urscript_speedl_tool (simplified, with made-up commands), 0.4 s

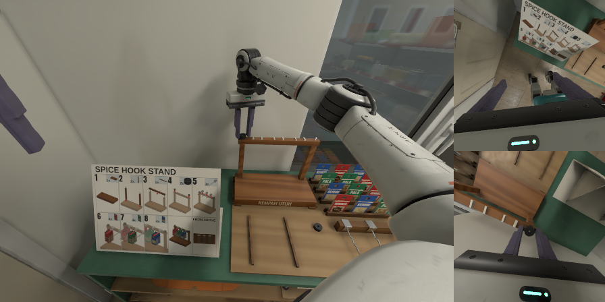R 64 324 563, 0 100 1, -97 0 -26, 35. L -303 107 135, 0 100 0, 87 0 50, 128. Base. Head -30 36. Camera 1386, 0 59 81, 100 0 0

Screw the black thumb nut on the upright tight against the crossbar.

right: speedl(in_tool([0.000, 0.000, 0.000, 0.00, 0.00, 0.34]), a=5)
right: rq_move(225)
left: speedl(in_tool([0.000, 0.000, 0.000, 0.00, 0.00, 0.00]), a=5)
left: rq_move(0)
set_base([0.000, 0.000, 0.000])
set_head([0.00, 0.00])
